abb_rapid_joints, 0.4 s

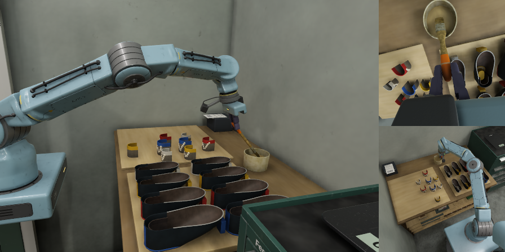R joints 23 62 57 56 -79 82 1, 773 -25 171, 26 -3 -97, -2 -100 2, 16. Torso joints 468. Camera 357 -820 416, 29 92 -28, 96 -29 3
MoveAbsJ [22.7,61.6,56.6,55.7,-78.7,81.9,1.0], vmax, fine, tool0;
g_MoveTo 15.9;
Set_torso [467.7];

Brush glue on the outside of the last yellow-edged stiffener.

MoveAbsJ [22.5,62.4,56.3,55.6,-78.8,81.0,1.4], vmax, fine, tool0;
g_MoveTo 0.0;
